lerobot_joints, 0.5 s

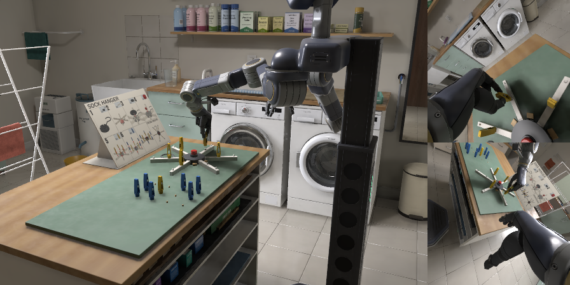R joints 106 43 -50 111 86 -116 -53, 271 -402 172, 0 0 -100, 71 71 0, 96, tips 15 -12 123, 21 106 124, 4 106 125, -13 107 122, -28 104 102. L joints -50 91 112 49 -68 -74 -96, 536 -141 106, 0 2 -100, -2 100 2, 3, tips 15 -33 124, 16 -57 125, 6 -45 64, -10 -42 57, -22 -41 52. Torso joints 613. Base. Camera -248 1390 603, 42 -86 -30, -90 -43 -1
{"right_j1.pos": 106.4, "right_j2.pos": 43.3, "right_j3.pos": -49.8, "right_j4.pos": 111.4, "right_j5.pos": 86.1, "right_j6.pos": -115.6, "right_j7.pos": -52.6, "right_grip.pos": 100, "right_thumb_x.pos": 14.9, "right_thumb_y.pos": -12.0, "right_thumb_z.pos": 123.1, "right_index_x.pos": 21.1, "right_index_y.pos": 105.7, "right_index_z.pos": 124.2, "right_middle_x.pos": 4.0, "right_middle_y.pos": 106.3, "right_middle_z.pos": 125.3, "right_ring_x.pos": -12.5, "right_ring_y.pos": 106.7, "right_ring_z.pos": 121.6, "right_little_x.pos": -28.1, "right_little_y.pos": 104.4, "right_little_z.pos": 102.2, "left_j1.pos": -49.8, "left_j2.pos": 90.6, "left_j3.pos": 112.4, "left_j4.pos": 48.7, "left_j5.pos": -68.1, "left_j6.pos": -74.4, "left_j7.pos": -96.1, "left_grip.pos": 3, "left_thumb_x.pos": 15.2, "left_thumb_y.pos": -32.9, "left_thumb_z.pos": 123.7, "left_index_x.pos": 16.0, "left_index_y.pos": -57.2, "left_index_z.pos": 125.3, "left_middle_x.pos": 6.5, "left_middle_y.pos": -44.6, "left_middle_z.pos": 64.3, "left_ring_x.pos": -9.7, "left_ring_y.pos": -42.0, "left_ring_z.pos": 56.7, "left_little_x.pos": -21.8, "left_little_y.pos": -41.3, "left_little_z.pos": 51.6, "t1.pos": 613.4, "forward.pos": 0.0, "left.pos": 0.0, "turn_left.pos": 0.0}

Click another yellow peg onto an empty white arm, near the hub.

{"right_j1.pos": 106.4, "right_j2.pos": 43.3, "right_j3.pos": -49.8, "right_j4.pos": 111.4, "right_j5.pos": 86.1, "right_j6.pos": -115.7, "right_j7.pos": -52.6, "right_grip.pos": 100, "right_thumb_x.pos": 14.9, "right_thumb_y.pos": -12.0, "right_thumb_z.pos": 123.1, "right_index_x.pos": 21.1, "right_index_y.pos": 105.6, "right_index_z.pos": 124.2, "right_middle_x.pos": 3.9, "right_middle_y.pos": 106.3, "right_middle_z.pos": 125.3, "right_ring_x.pos": -12.6, "right_ring_y.pos": 106.7, "right_ring_z.pos": 121.6, "right_little_x.pos": -28.2, "right_little_y.pos": 104.3, "right_little_z.pos": 102.2, "left_j1.pos": -49.7, "left_j2.pos": 89.7, "left_j3.pos": 112.6, "left_j4.pos": 48.7, "left_j5.pos": -67.2, "left_j6.pos": -73.5, "left_j7.pos": -96.9, "left_grip.pos": 1, "left_thumb_x.pos": 16.0, "left_thumb_y.pos": -39.1, "left_thumb_z.pos": 122.0, "left_index_x.pos": 16.9, "left_index_y.pos": -51.2, "left_index_z.pos": 123.3, "left_middle_x.pos": 6.4, "left_middle_y.pos": -44.7, "left_middle_z.pos": 64.2, "left_ring_x.pos": -9.9, "left_ring_y.pos": -41.5, "left_ring_z.pos": 56.9, "left_little_x.pos": -21.2, "left_little_y.pos": -40.5, "left_little_z.pos": 52.4, "t1.pos": 613.4, "forward.pos": 0.0, "left.pos": 0.2, "turn_left.pos": 0.0}
